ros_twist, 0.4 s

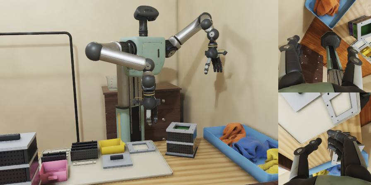R 427 -334 207, -4 9 -100, -54 84 9, 15, tips 0 -17 144, 23 16 146, 0 16 146, -23 16 146. L 482 202 445, 0 0 -100, 0 -100 0, 126, tips 0 76 145, 23 -74 147, 0 -74 147, -23 -74 147. Base. Camera 1373 -1315 607, -71 68 -17, 69 72 -3

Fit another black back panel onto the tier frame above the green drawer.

right_twist: {linear: {x: -0.141, y: -0.183, z: -0.027}, angular: {x: -0.05, y: -0.02, z: 0.19}}
right_gripper: {position: 0.017}
right_thumb: {thumb_x: 0.000, thumb_y: -0.007, thumb_z: 0.005}
right_index: {index_x: 0.000, index_y: 0.006, index_z: 0.003}
right_middle: {middle_x: 0.000, middle_y: 0.003, middle_z: 0.003}
right_ring: {ring_x: 0.000, ring_y: 0.006, ring_z: 0.002}
left_twist: {linear: {x: 0.000, y: -0.001, z: 0.000}, angular: {x: 0.00, y: 0.00, z: 0.00}}
left_gripper: {position: 0.126}
left_thumb: {thumb_x: 0.000, thumb_y: 0.000, thumb_z: 0.000}
left_index: {index_x: 0.000, index_y: 0.000, index_z: 0.000}
left_middle: {middle_x: 0.000, middle_y: 0.000, middle_z: 0.000}
left_ring: {ring_x: 0.000, ring_y: 0.000, ring_z: 0.000}
cmd_vel: {linear: {x: 0.000, y: 0.000}, angular: {z: 0.000}}
